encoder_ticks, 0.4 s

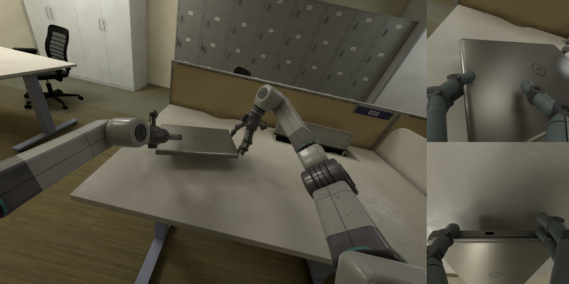R joints 85 61 -35 46 -103 105 4, 662 -599 64, 13 30 -94, -91 41 0, 113, tips 0 -66 145, 12 64 147, -12 64 146. L joints 105 -14 -93 35 -75 27 -91, 773 -327 83, 48 -72 -50, -72 -65 24, 73, tips 0 42 146, 12 -40 147, -12 -56 145. Torso joints 124. Camera 244 -63 454, 62 -59 -52, -59 -79 18
3020,2740,1645,2567,873,3247,2098,113,0,-66,145,12,64,147,-12,64,146,3239,1889,989,2441,1200,2356,1009,73,0,42,146,12,-40,147,-12,-56,145,124

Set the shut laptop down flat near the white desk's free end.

3052,2651,1614,2490,836,3197,2076,111,0,-65,146,12,64,147,-12,63,147,3186,1840,1012,2331,1223,2331,941,59,0,42,146,12,-41,147,-12,-1,136,124
